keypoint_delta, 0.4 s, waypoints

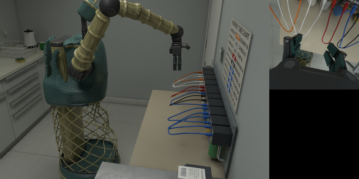R 291 533 1553, 9 100 -2, -20 0 -98, 80. Base. Camera 1688, 0 41 91, 100 0 0

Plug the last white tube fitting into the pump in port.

R424468516482502502483501502
